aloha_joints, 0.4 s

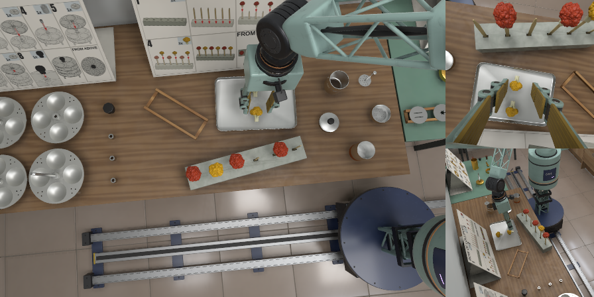R joints 45 48 91 13 46 38, 662 -547 930, 7 16 -99, 100 -4 6, 58. Torso joints 157. Base. Camera 788 -314 1807, -1 -13 -99, -99 10 0
[0.777, 0.835, 1.589, 0.224, 0.795, 0.665, 0.33, 0.157, 0.000, 0.000, 0.000]

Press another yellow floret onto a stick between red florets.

[0.775, 0.880, 1.543, 0.180, 0.836, 0.706, 0.33, 0.157, 0.000, 0.000, 0.000]
